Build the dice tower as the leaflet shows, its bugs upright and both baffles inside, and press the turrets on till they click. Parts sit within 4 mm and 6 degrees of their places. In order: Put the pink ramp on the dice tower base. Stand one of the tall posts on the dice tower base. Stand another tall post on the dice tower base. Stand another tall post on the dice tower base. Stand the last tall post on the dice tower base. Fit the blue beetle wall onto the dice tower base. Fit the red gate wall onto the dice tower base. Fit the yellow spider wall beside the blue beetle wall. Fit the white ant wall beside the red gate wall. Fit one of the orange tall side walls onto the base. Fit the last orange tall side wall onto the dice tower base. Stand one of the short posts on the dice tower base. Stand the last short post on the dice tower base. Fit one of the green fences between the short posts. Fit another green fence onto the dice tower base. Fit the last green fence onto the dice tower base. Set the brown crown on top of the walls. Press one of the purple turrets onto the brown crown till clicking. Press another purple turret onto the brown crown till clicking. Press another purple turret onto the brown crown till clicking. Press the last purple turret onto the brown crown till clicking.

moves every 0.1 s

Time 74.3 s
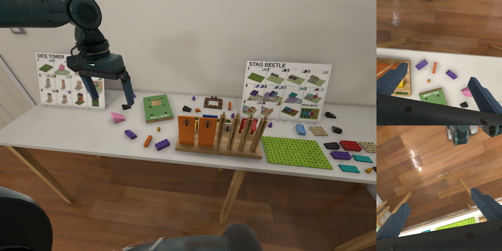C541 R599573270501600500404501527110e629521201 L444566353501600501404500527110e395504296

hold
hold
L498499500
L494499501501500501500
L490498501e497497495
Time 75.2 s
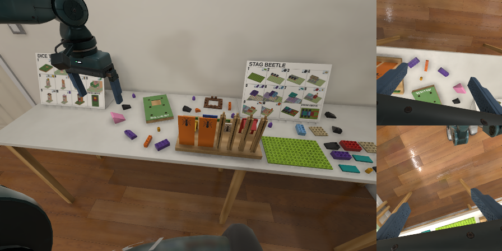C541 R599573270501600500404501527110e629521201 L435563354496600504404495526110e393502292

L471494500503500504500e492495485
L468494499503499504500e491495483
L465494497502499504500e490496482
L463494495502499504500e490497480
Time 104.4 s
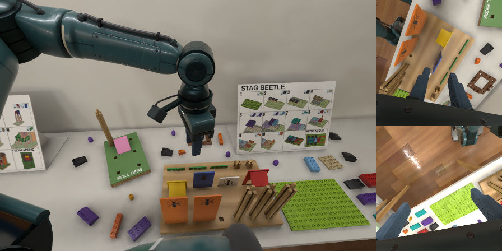C541 R610577261501600501404501527110e623517187 L506580319500600500474500596034e429512320

L559502464500523499500e561498507
L558504464500517499500e562500502
L556507466500509499500e561502497
L552511468e558504493
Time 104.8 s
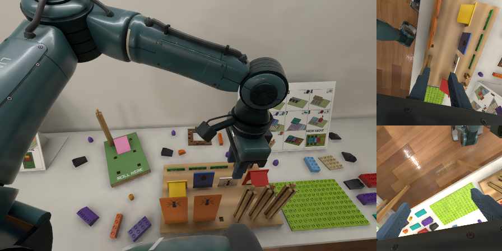C541 R610578261501600501404501527110e623516187 L530583304500600500495500600034e455512321

L539514476
L523514487
L509510496
hold
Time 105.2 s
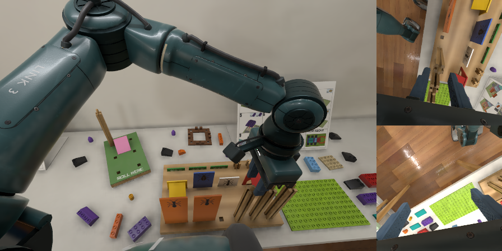C541 R610577261501600501404501527110e623516187 L538587298501600500494500600034e468515319

hold
hold
L500518500
L500535500
L500536500
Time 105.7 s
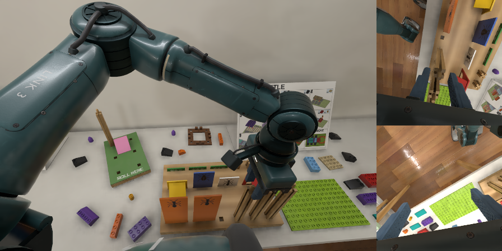C541 R610577261501600501404500527110e623516187 L538594299501600500494500600034e469519320

L500524501e505509501
L500512500
hold
hold
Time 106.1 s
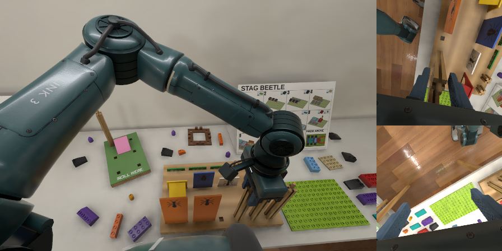C541 R610578261501600501404500527110e623516187 L538601299501600500494500600034e471521320

L500499500500500500467
hold
hold
hold
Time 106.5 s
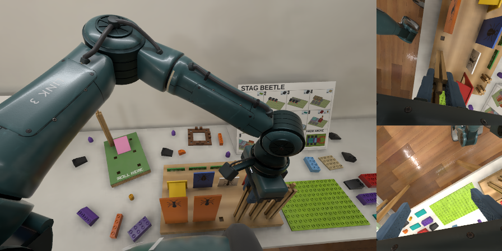C541 R610578261501600501404500527110e623516187 L538601299501600500494500600020e471521320

hold
hold
L500490500
L498478501
L487464507500499500500
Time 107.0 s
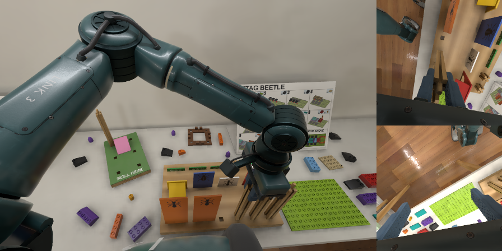C541 R610578261501600501404500527110e623516187 L538597299501600500494500600020e469519320

L474457513
L459459520500497500500e451477502
L449466526500495500500e441482501
L444473529500494500500e435489498
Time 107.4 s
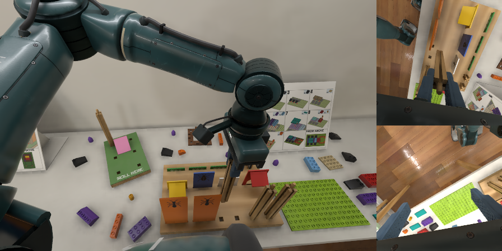C541 R610578261501600501404500527110e623516187 L523581307502600501490499599020e450511321

L442478529499493501500e436494494
L440483530499493501500
L439485531500493501500
L439489531500492501500
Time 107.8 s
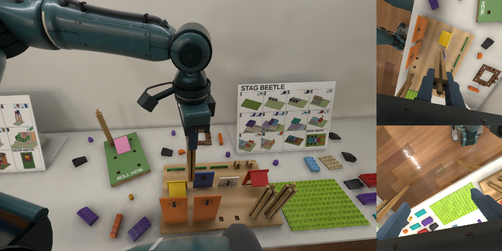C541 R610577261501600501404500527110e623516187 L499572319502600500480500598020e423510317

L439492532500492501500e445509479
L438496532500492501500e449512477
L438499532500492501500e454515476
L438504532500492501500e459518476
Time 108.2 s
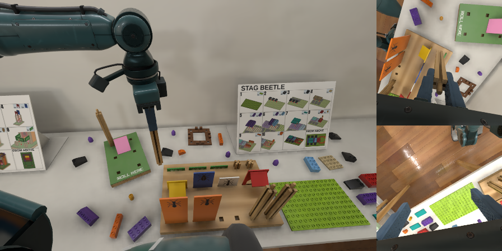C541 R610577261501600501404500527110e623516187 L473570332501600500469500595020e401516308

L438507532501492501500e464518476
L438511531500493501500e469518477
L439514531500493500500e475518479
L440520531500494501500e480518482
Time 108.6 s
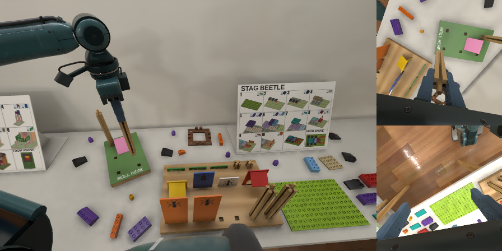C541 R610578261501600501404500527110e623517187 L451573343502600500461500592020e388523299

L441524531501495501500e485517486
L448533527e489515490
L457540522
L472537514
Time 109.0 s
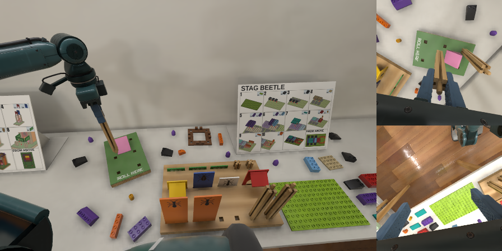C541 R610577261501600501404500527110e623516187 L429584355502600501455500589020e383530294

L487528507
L496516502
hold
hold
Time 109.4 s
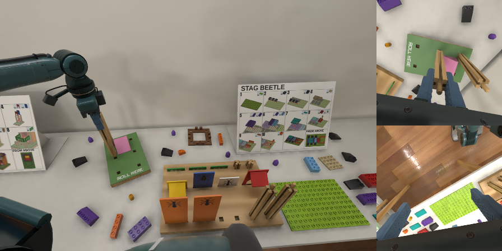C541 R610578261501600501404500527110e623516187 L423594358501600501455499590020e383532294

hold
hold
L500503500
L500507500
L500510501
